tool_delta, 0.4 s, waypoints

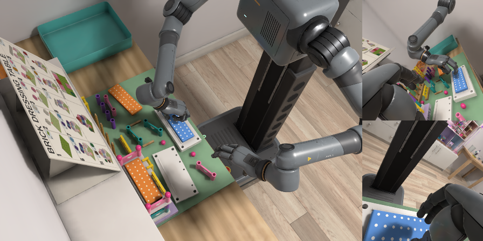R 56 1321 783, 0 100 -1, 100 0 9, 36, tips 17 20 124, 26 72 125, 6 72 125, -13 40 67. L 244 1158 522, -27 94 21, 74 34 -58, 96, tips 17 13 122, 29 -106 123, 6 -107 125, -18 -107 121. Base. Camera 1415, 5 86 50, 100 -6 0

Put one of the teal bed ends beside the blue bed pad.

R502487492500500535491t501507498i500495499m500495498r500500499 L500500500 B500500500
